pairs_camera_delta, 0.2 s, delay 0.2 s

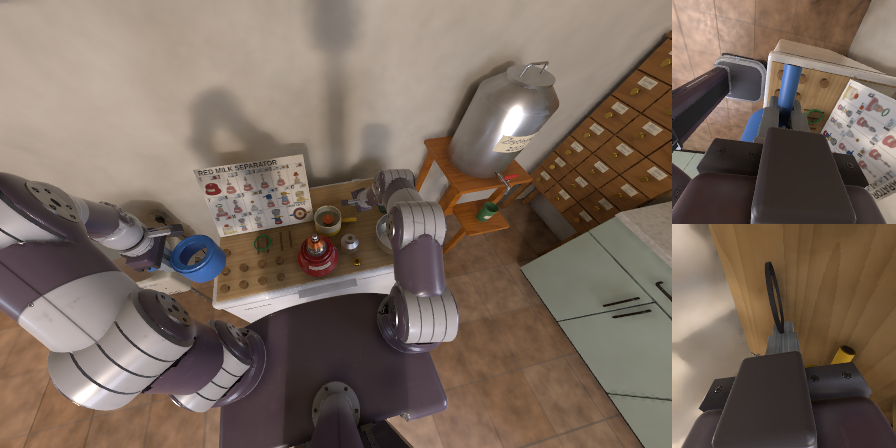R 83 -102 1055, -27 0 96, 35 93 9, 3. L -467 114 637, 0 53 85, -22 -83 52, 18. Base. Camera 888, 0 -54 -84

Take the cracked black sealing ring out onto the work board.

R: position x=+0 y=+0 z=+0 grip=+16 | L: position x=+0 y=+0 z=+0 rotation rx=+0.0 ry=+0.1 rz=-0.1 grip=-18 | base forward=+0 left=+0 turn_left=+0.0
